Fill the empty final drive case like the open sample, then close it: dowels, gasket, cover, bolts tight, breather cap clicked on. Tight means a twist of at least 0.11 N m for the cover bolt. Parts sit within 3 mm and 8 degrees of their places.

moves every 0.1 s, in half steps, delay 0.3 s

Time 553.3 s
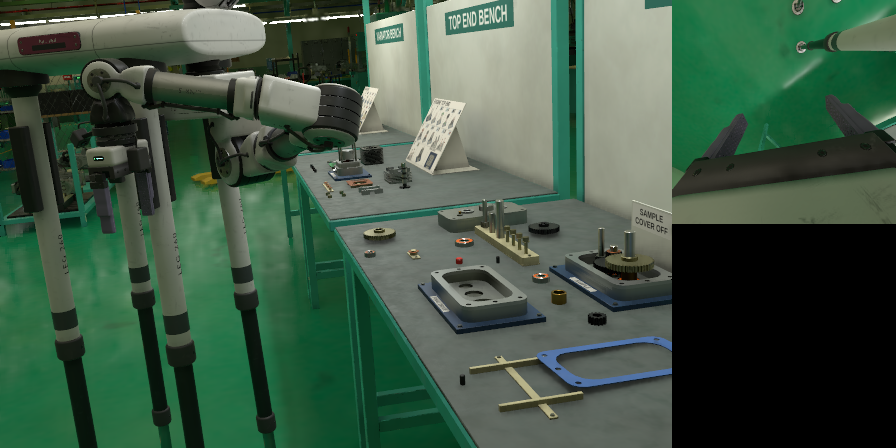C514 R408562531500600500525500597110e495526537

B521492500
hold
hold
hold
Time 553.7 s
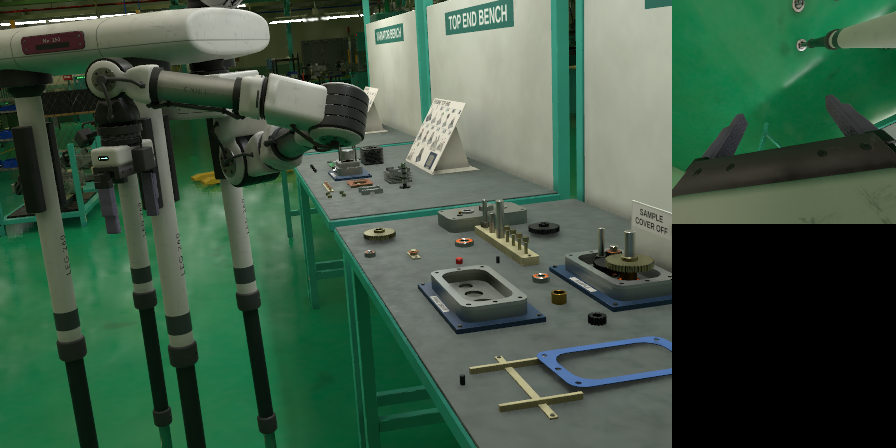C514 R413562527500600500525500597110e501526532

hold
hold
hold
hold
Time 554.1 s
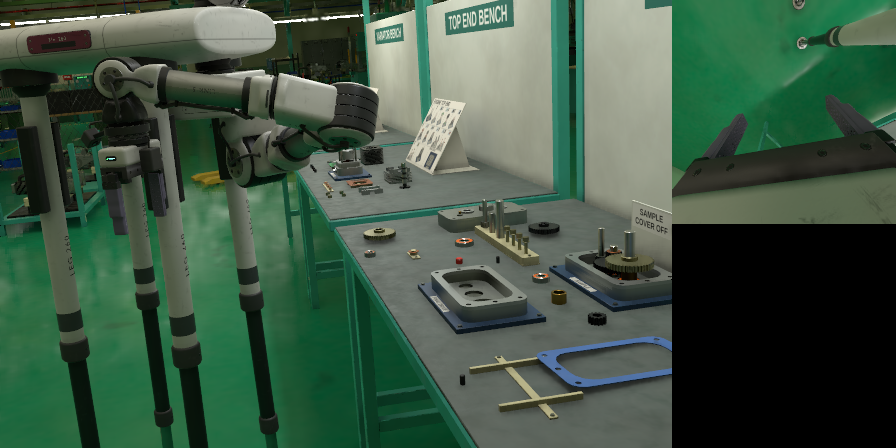C514 R414562527500600500525500597110e501526532

B499501500
B492504500
B482508500
B478510500
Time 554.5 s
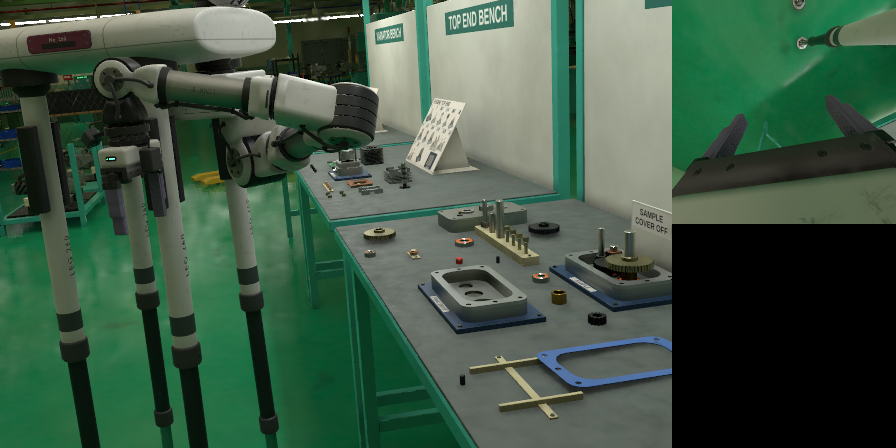C514 R414562527500600500525500597110e501526532

B484507500
hold
hold
hold
